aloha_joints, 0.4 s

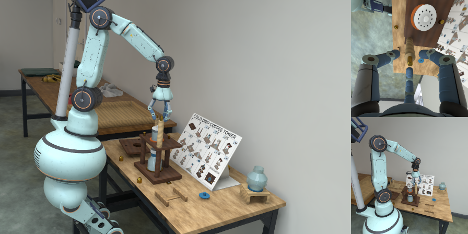R joints 39 -5 124 7 54 -21, 259 -209 338, 1 0 -100, 92 -38 1, 46, tips 0 -31 147, 27 16 146, -27 15 146. Torso joints 248. Base. Camera -547 -1575 839, 52 80 -30, 85 -52 9
[0.687, -0.079, 2.158, 0.128, 0.936, -0.362, 0.32, 0.000, -0.031, 0.147, 0.027, 0.016, 0.146, -0.027, 0.015, 0.146, 0.248, 0.000, 0.000, 0.000]

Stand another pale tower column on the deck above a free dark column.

[0.565, -0.090, 2.104, 0.103, 0.990, -0.222, 0.33, 0.000, -0.031, 0.146, 0.027, 0.016, 0.146, -0.027, 0.016, 0.146, 0.248, 0.000, 0.000, 0.000]
